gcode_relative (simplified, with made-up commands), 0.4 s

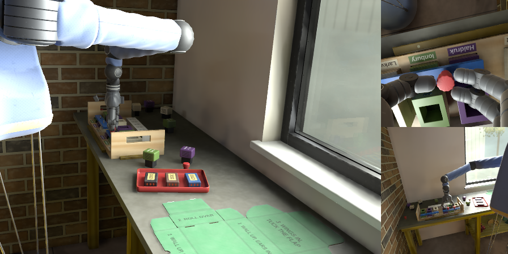R 663 204 935, -1 0 -100, 63 77 0, 23, tips 0 -24 158, 15 23 160, -15 21 160. Base. Camera -478 -1319 1518, 71 65 -28, 69 -72 6

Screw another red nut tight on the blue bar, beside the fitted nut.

G91 G1 X2.1 Y-0.2 Z-0.2 A0.1 B-0.6 C42.1 S25.8
M100 (middle) 0.0 1.3 0.2
